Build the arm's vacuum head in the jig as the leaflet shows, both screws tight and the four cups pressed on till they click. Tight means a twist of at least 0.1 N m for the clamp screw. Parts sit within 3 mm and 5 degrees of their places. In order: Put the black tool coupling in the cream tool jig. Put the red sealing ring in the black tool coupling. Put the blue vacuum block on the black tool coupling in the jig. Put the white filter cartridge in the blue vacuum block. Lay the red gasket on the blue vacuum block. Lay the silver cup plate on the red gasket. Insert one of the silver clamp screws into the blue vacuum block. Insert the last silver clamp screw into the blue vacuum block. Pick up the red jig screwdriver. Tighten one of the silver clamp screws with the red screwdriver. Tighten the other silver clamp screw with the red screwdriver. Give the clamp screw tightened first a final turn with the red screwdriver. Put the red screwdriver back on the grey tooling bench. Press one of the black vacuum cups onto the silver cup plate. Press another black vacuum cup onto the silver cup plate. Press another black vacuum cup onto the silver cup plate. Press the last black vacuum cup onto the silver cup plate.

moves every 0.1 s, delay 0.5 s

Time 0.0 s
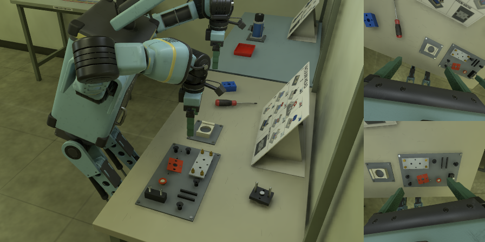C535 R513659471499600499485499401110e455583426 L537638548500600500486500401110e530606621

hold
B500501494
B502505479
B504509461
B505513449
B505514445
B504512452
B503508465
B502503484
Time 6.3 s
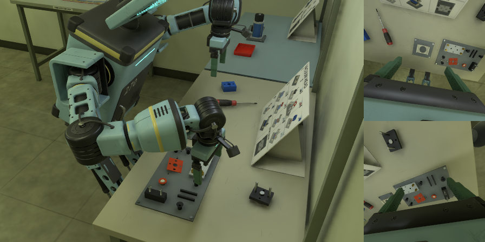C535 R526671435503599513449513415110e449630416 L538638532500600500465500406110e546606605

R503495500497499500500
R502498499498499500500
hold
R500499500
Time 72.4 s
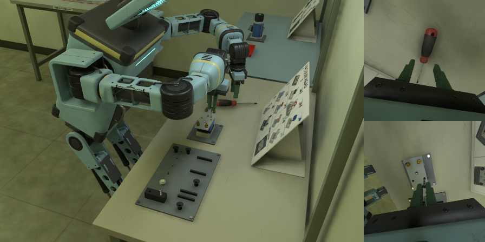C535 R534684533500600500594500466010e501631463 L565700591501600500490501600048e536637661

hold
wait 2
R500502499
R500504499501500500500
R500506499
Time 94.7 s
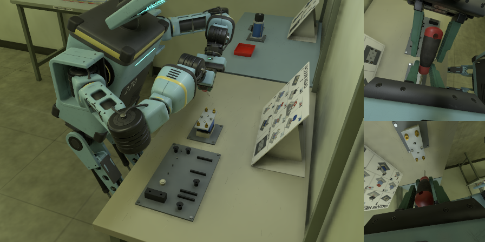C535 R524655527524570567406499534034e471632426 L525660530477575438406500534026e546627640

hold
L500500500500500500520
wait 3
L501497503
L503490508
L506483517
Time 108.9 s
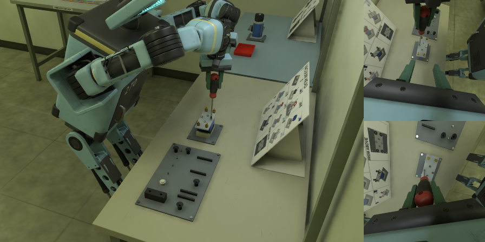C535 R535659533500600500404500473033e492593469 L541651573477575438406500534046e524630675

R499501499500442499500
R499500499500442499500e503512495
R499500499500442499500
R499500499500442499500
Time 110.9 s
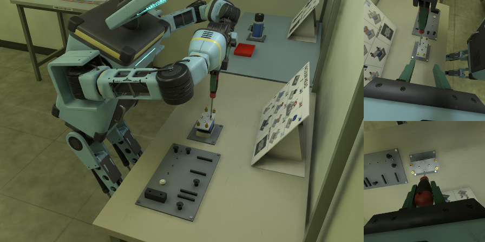C535 R535659532499600500505500600033e500618464 L541651573477575438406500534046e524630675

R500510500500556502500e497491498
R500510500500561502500e498496498
R499510500500560501500e498496498
R499510500500560501500e497493498
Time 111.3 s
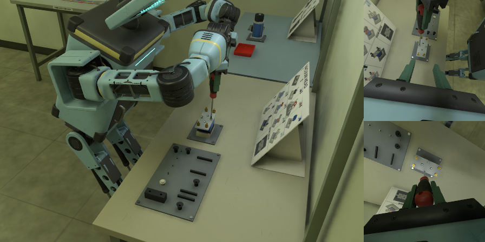C535 R535659532500600500479500598033e500617464 L541651573477575438406500534046e524630675

R499510500500558501500e498493500
R500510501500555501500e499497500
R500510501500555501500e501501501
R500510501500558501500e500498501
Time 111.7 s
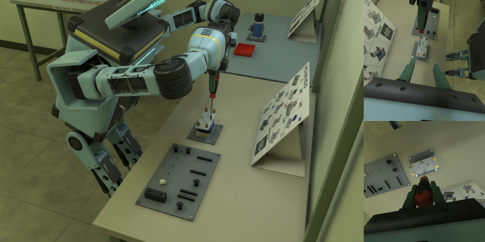C535 R534659532500600499560501580033e498612463 L541651573477575438406500534046e524630675

R500510501500560501500e499496500
R500510501500561501500e498493502
R501510501500560502500e497490502
R501510501500561502500e497490503
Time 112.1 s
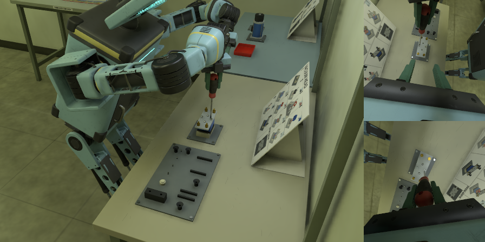C535 R534659532500600500600500509033e497609464 L541651573477575438406500534046e524630675

R501510501500561502500e498491504
R501510501500561502500e498492504
R501510501500561502500e497489505
R501510501500561502500e496488505
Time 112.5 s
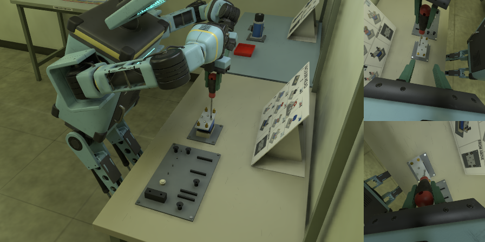C535 R534659532500600500570500429033e496605464 L541651573477575438406500534046e524630675

R501510501500560502500e497489506
R501510500500560502500e497489507
R501510500501561502500e496488507
R501510500501561502500e495487508
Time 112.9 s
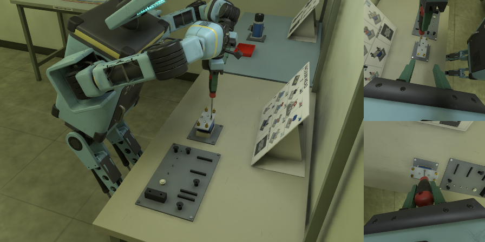C535 R534659533500600500487500401033e494599466 L541651573477575438406500534046e524630675

R501510500500549501500
R500510500500526501500
hold
hold
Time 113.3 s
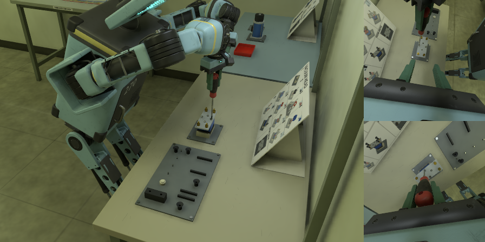C535 R535659533500600500414500449033e492592469 L541651573477575438406500534046e524630675

R499503499501496501500
R499498499501488500500
R499497500500470500500
R499497500500452499500e505511494
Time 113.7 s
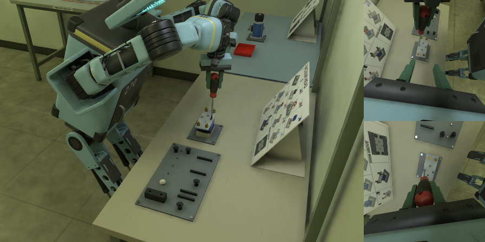C535 R535659533500600499400500490033e490588472 L541651573477575438406500534046e524630675

R499499500500444499500
R499500499500442499500
R499501499500442499500e506516493
R499500499500442499500
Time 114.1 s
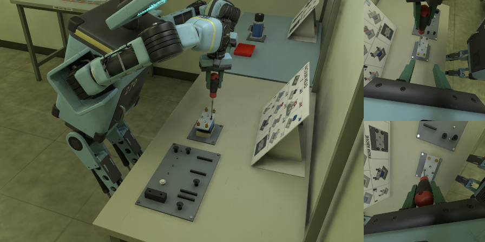C535 R534659533500600500405500467033e491591470 L541651573477575438406500534046e524630675

R499500500500442499500e505512497
R500501500500442499500
R500500499500442499500
R500501498500442499500e504514496
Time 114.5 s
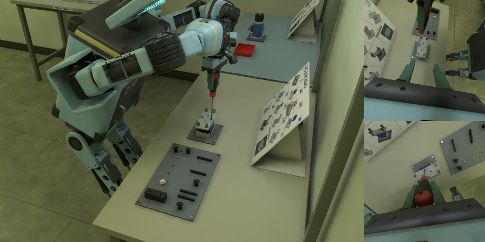C535 R534659532500600500463500407033e494597466 L541651573477575438406500534046e524630675

R500500499500442498500
R500500499500442498500e504511499
R500500500500442499500
R501501499500442499500e503510499
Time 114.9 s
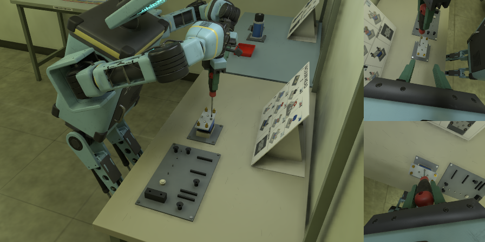C535 R534659532499600500549500413033e496604465 L541651573477575438406500534046e524630675

R501500499500442499500
R501500500500442498500
R500500500500441498500e502509499
R500500500500442499500
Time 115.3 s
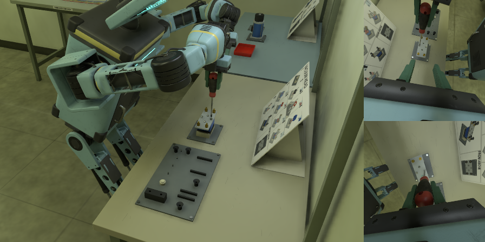C535 R534659532500600500598500482033e497609463 L541651573477575438406500534046e524630675

R501500500500442499500e502506501
R501501500500441499500
R501500500500441498500
R500500501500446499500e502507501
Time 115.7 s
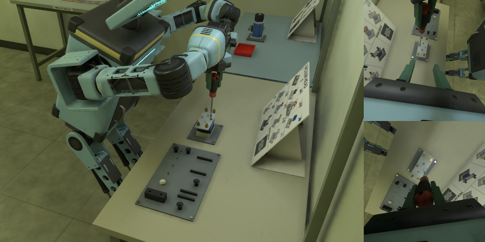C535 R534659532500600500576500564033e499614463 L541651573477575438406500534046e524630675

R500500500500466499500
R500500500500488500500
hold
R500500500500500500500
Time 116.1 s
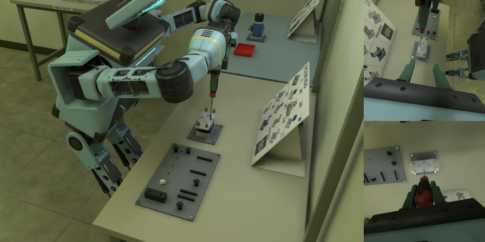C535 R535659532500600500499500600033e500617464 L541651573477575438406500534046e524630675

hold
hold
hold
R502500501
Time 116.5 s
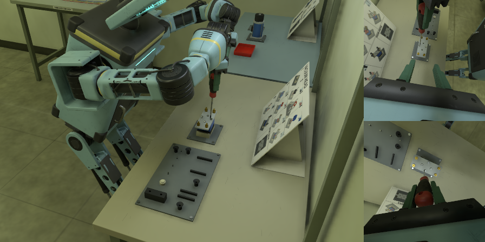C535 R534659532500600500469500595033e500618464 L541651573477575438406500534046e524630675

R503501502
R502503502
R500504501
R500505500
R500505500500504500500
R500505500500524501500
R500505499500547501500e498497497
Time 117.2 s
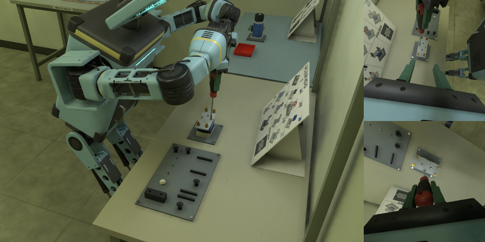C535 R535659532500600500469500595033e500619465 L541651573477575438406500534046e524630675

R500505499500558501500e497495496
R499504499500559501500e497493497
R499504500500560501500e497494497
R499504500501560501500e498493499
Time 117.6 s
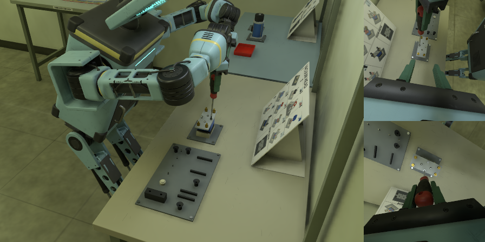C535 R535660532500600499475501597033e500619465 L541651573477575438406500534046e524630675

R499504500501560501500e498493499
R500504501501560501500e497493498
R500504501500560501500e497492499
R500504501500560501500e497490500
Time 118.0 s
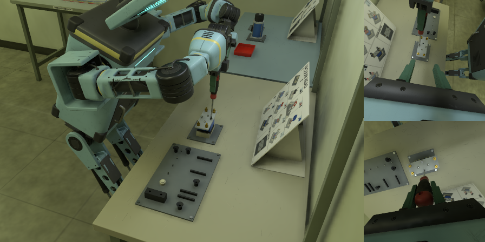C535 R535660532500600499556501583033e499615464 L541651573477575438406500534046e524630675

R500504501501560500500e497491499
R499504501500560500500e498492499
R500504502500560500500e497490502
R501504502501559501500e496489501
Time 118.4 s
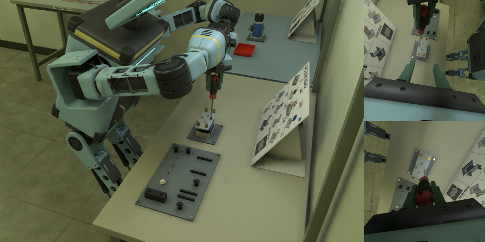C535 R534660532499600499600501507033e498611464 L541651573477575438406500534046e524630675

R501504502501560501500e496488502
R501504502500561500500e496489502
R501504502500561500500e496487504
R502504501501560501500e495486504
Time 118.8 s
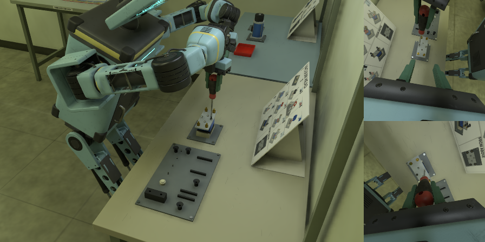C535 R534660532500600499568500427033e497606464 L541651573477575438406500534046e524630675

R502504501500559501500
R501504502500560501500
R501504502500560500500e495486507
R501504501500556500500e495486507
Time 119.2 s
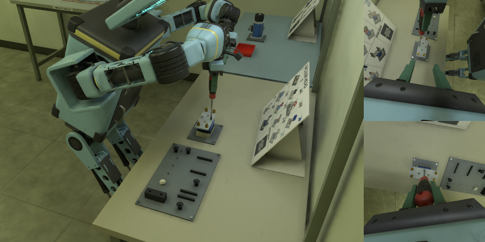C535 R534660533500600499484499401033e495601466 L541651573477575438406500534046e524630675

R501504501501535500500e497492504
R501504500501513500500e498496501
Re500500500
hold
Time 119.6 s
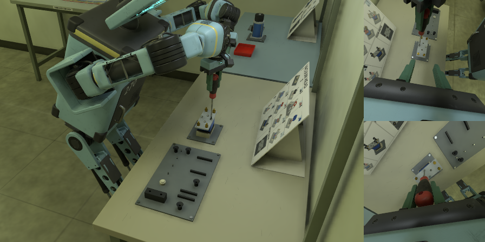C535 R534660533500600499413499450033e493594469 L541651573477575438406500534046e524630675

hold
R500499501500496500500
R500495501500488500500
R500494500501469499500
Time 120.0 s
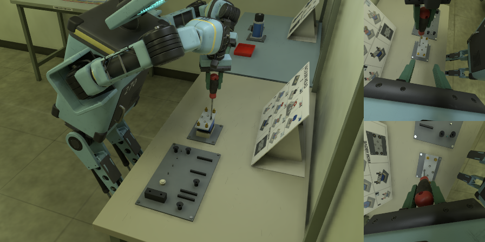C535 R534660533500600499400500491033e492591470 L541651573477575438406500534046e524630675

R499497499501451499500e504513491
R499499499500444499500
R499500499500443499500e505514494
R499500499500442499500
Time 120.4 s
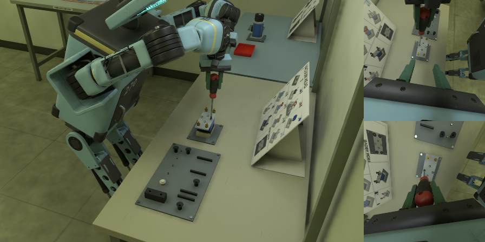C535 R535660533500600499402500482033e492592470 L541651573477575438406500534046e524630675

R499500499499442499500
R500500498500442499500e504512496
R500500498500442499500
R500500498500442499500
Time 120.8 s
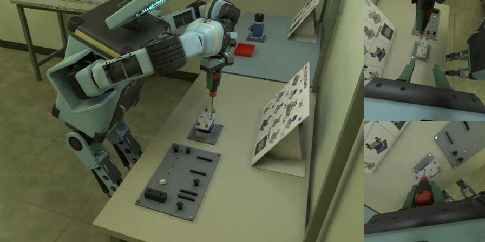C535 R534659533500600500444500417033e494598467 L541651573477575438406500534046e524630675

R500501499500441499500e504514497
R501500499500442498500
R501500499500442498500e503510499
R501500499500442499500
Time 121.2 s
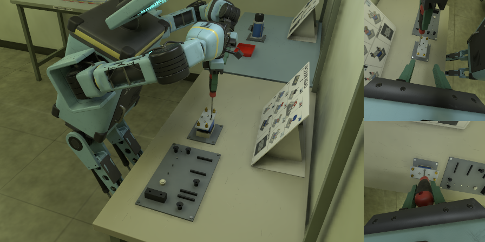C535 R534658532500600500528500404033e496604465 L541651573477575438406500534046e524630675

R502501500500442499500e503508501
R502501500500441499500
R501500500500442499500
R501500501500442498500e503509501
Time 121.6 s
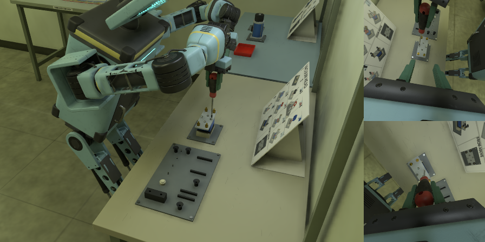C535 R534659532500600500592500461033e498610463 L541651573477575438406500534046e524630675

R501500501500441498500
R501499501500441499500
R500500501500442499500e502507501
R500500501500442499500
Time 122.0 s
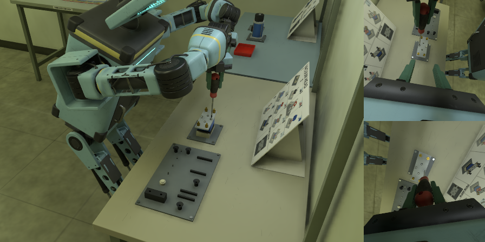C535 R535659532499600500589501546033e499614464 L541651573477575438406500534046e524630675

R500501501500446499500e501506500
R500505501500466499500
R500509500500492500500
R500507499500523500500
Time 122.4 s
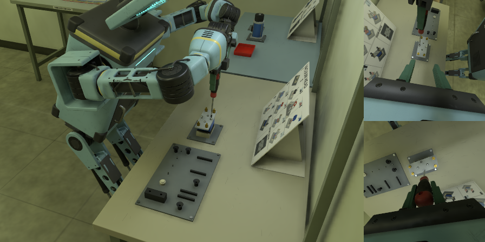C535 R535659532500600500520500598033e500618464 L541651573477575438406500534046e524630675

R500506499500547501500e498497497
R500505499500558501500e498494498
R500505499500560502500e498495498
R500505500500559501500e498495498
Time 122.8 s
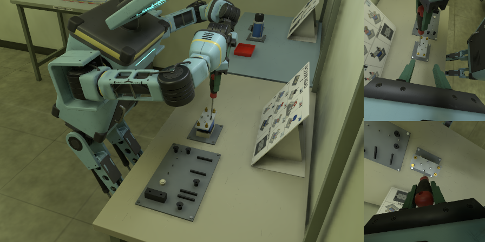C535 R535660532500600500471500596033e501620465 L541651573477575438406500534046e524630675

R499505500500558501500e498495498
R499505500501558501500e498495498
R499505500501557501500e498495498
R499505501501558501500e498494499
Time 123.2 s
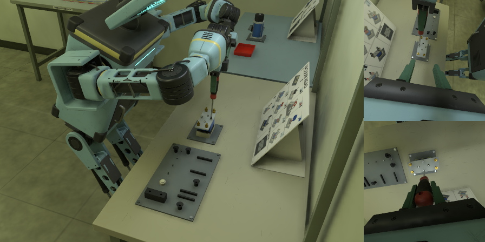C535 R535660532500600499547501588033e500617464 L541651573477575438406500534046e524630675

R499505501501560501500e498494499
R500505501501560501500e497491499
R500505501501560501500e498491501
R500505502500561501500e498491501
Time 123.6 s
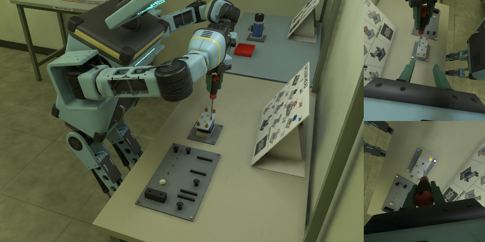C535 R534660532500600499598500522033e499614464 L541651573477575438406500534046e524630675

R500505502500561501500e498491503
R501505502501560501500e497491501
R501505502501560501500e497491501
R501505502500560501500e497488504
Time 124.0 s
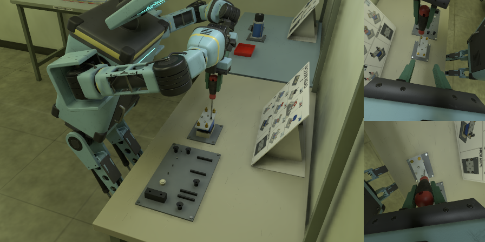C535 R534661532499600500579500438033e498610464 L541651573477575438406500534046e524630675

R501505502500560501500e496489502
R501505502500560500500e496489503
R501505501500561500500e496488504
R502505501501561501500e496487505
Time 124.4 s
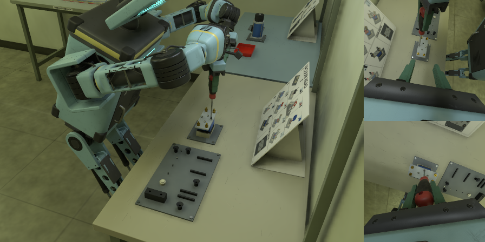C535 R534661532499600499500499400033e496605465 L541651573477575438406500534046e524630675

R502505501501559501500e496487506
R502505501500540501500e497491505
R501505501500516500500
hold
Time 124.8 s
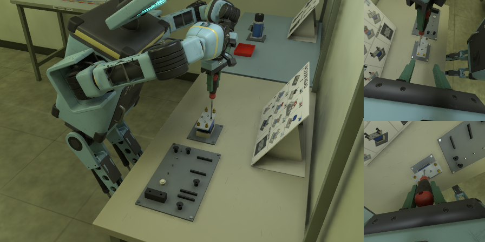C535 R534661533500600499422499437033e495599467 L541651573477575438406500534046e524630675

hold
R500499500501496500500
R500495500501489499500
R500494500501470499500
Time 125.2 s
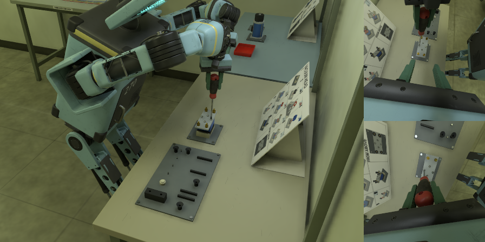C535 R535661533499600499401499490033e493595469 L541651573477575438406500534046e524630675

R499497499500452499500e503511493
R499499499500444499500
R499500500500442499500e505513496
R499501499500442499500
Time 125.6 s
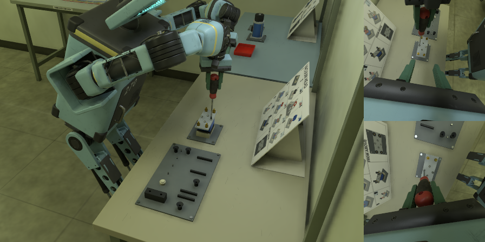C535 R535660533500600500402500482033e493595468 L541651573477575438406500534046e524630675

R499500498500441499500
R500501498500442499500e504513497
R500500499500442499500
R500499499499442499500
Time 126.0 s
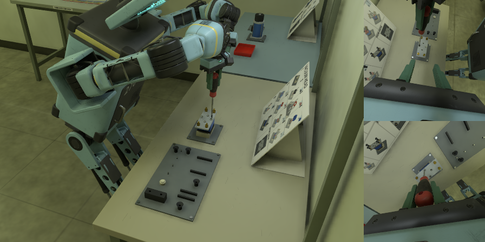C535 R534659533500600500443500418033e495601466 L541651573477575438406500534046e524630675

R501499499500442498500e502509498
R501501499500441499500
R501500499500442499500
R501501499500442499500e502510498
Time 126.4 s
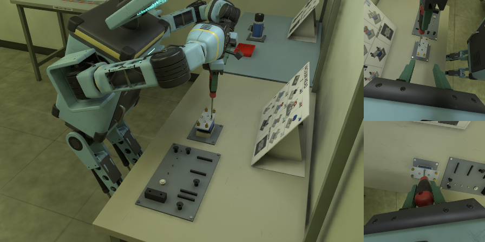C535 R534659532499600500528500404033e497607464 L541651573477575438406500534046e524630675

R501500499500442499500
R501500500500442498500
R501500501500442498500e502508500
R501500501500442499500
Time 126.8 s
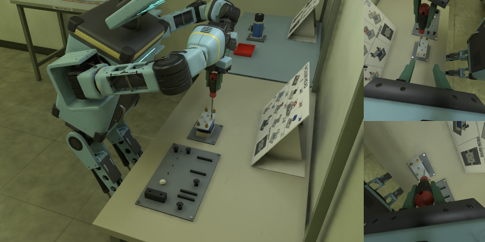C535 R534659532500600500592500461033e498612464 L541651573477575438406500534046e524630675

R501500500500441499500e502507501
R501501501500441499500
R501500501500442498500
R500500501500442499500e502506502
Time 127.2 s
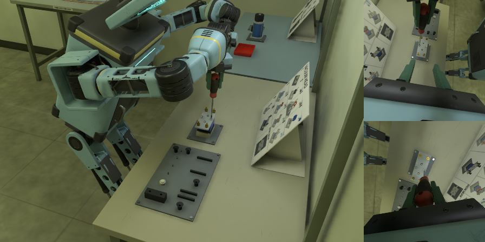C535 R535659532500600500589500546033e499616464 L541651573477575438406500534046e524630675

R500501501500445499500
R500505501500466499500
R500509500500492500500e499502497
R500507500500523501500e496486497
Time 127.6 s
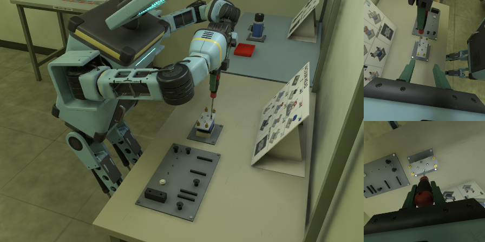C535 R535659532500600500521500598033e500619464 L541651573477575438406500534046e524630675

R500507499500548501500e495484496
R499506499500558501500e497490498
R500506499500560501500e498495498
R500506500500561502500e498494499
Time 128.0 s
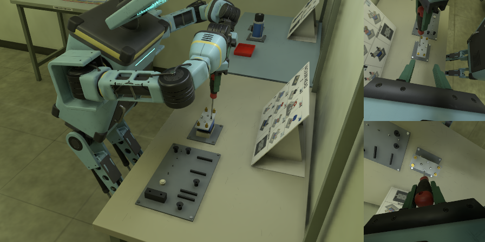C535 R535660533500600500471500596033e501621465 L541651573477575438406500534046e524630675

R499506500501560502500e497492498
R499506500501560501500
R499506500501560501500
R499506501501557501500
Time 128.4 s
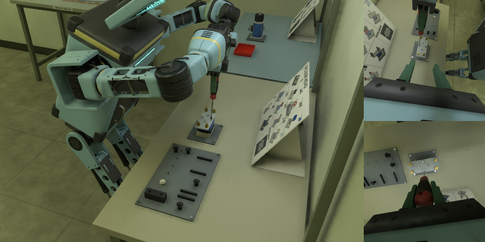C535 R535661532500600499547500588033e499615464 L541651573477575438406500534046e524630675

R499506501500555501500
R500506501501555501500
R500506501501558501500
R500506502501560501500e499492501
